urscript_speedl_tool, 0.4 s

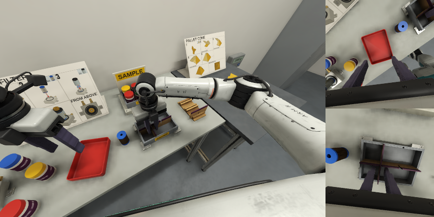R -51 465 280, 0 100 -1, 87 0 49, 28. L -306 338 135, 0 100 0, 100 0 -2, 78. Base. Camera 516, 0 75 66, 100 0 0

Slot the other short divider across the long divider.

speedl(in_tool([-0.005, 0.054, -0.180, -0.01, 0.01, 0.32]), a=5) # right
rq_move(199) # right
speedl(in_tool([-0.003, -0.027, -0.002, 0.00, 0.00, 0.00]), a=5) # left
rq_move(100) # left
set_base([0.000, 0.000, 0.000])
